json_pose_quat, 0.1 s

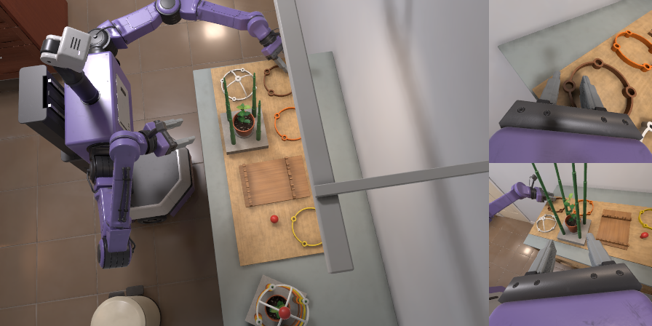R 359 -204 309, 73 36 -59, 44 -90 0, 60. L 773 128 36, 56 -61 -56, -74 -68 0, 39. Base. Camera 498 -697 1477, 2 30 -95, 99 -14 -2
{"right": {"position": [0.359, -0.204, 0.309], "rotation": [0.102, -0.868, -0.203, -0.442], "gripper": 0.060}, "left": {"position": [0.773, 0.128, 0.036], "rotation": [0.189, 0.807, -0.355, 0.432], "gripper": 0.039}, "base": [0.000, 0.000, 0.000]}

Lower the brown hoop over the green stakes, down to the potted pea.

{"left": {"position": [0.774, 0.126, 0.028], "rotation": [0.188, 0.807, -0.356, 0.432]}, "base": [0.000, 0.000, 0.001]}
